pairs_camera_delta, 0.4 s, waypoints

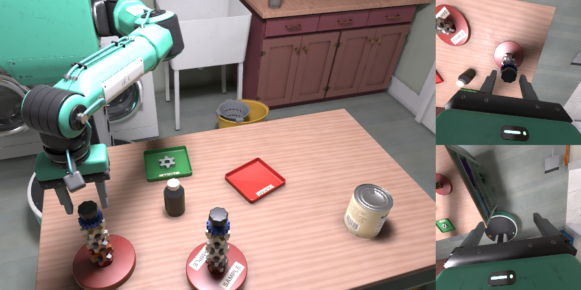R -692 -92 591, -2 76 65, -99 10 -14, 110. L -245 110 678, -1 77 64, -97 14 -19, 52. Base. Camera 737, 2 -76 -65

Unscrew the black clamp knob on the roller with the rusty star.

R: position x=+0 y=+0 z=+0 | L: position x=-1 y=+13 z=+11 rotation rx=+0.0 ry=+0.9 rz=+1.3 | base forward=+0 left=+0 turn_left=+0.0
